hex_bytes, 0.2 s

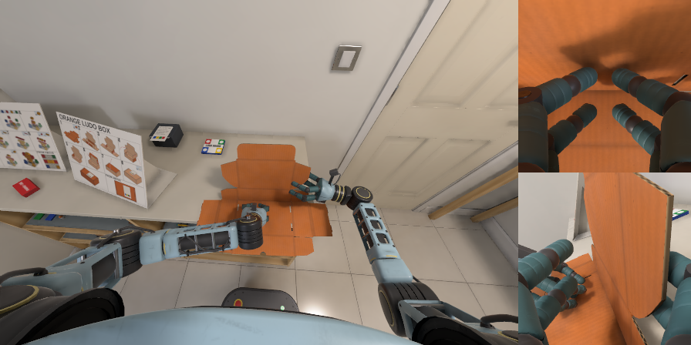R 131 519 361, -96 -2 29, 27 33 91, 50, tips 19 -33 131, 19 33 131, -19 32 131, -19 -33 131. L -13 618 302, 5 75 65, -100 1 8, 11, tips 18 13 130, 19 -14 129, -19 -15 131, -19 15 131. Base. Head 4 52. Camera 1446, 0 78 62, 100 0 0

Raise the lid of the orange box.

82B8D37FC7477EA9808FB80080080080080080080081980F800800800800800800800800800DEB800800800800800800800800800800800800800800800800800
